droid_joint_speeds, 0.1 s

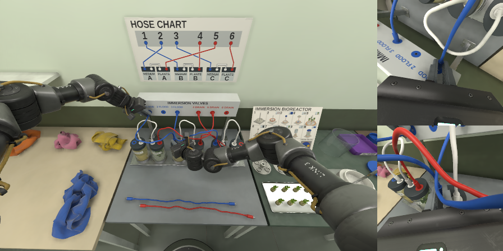R joints 68 9 -119 86 23 -49 85, 614 74 184, 79 48 -38, 52 -85 0, 12. L joints 93 32 -111 68 -37 15 -41, 726 227 282, 38 -44 -81, 2 88 -47, 12. Torso joints 884. Base. Head 0 45. Camera 128 -1 783, 71 0 -70, 0 -100 0

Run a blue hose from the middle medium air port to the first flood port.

[-0.01, 0.00, -0.02, -0.02, 0.02, 0.02, 0.00, 0.94, -0.01, -0.05, -0.01, -0.08, 0.00, 0.04, -0.01, 0.94, 0.001, 0.000, 0.000, 0.00, 0.00, 0.00]
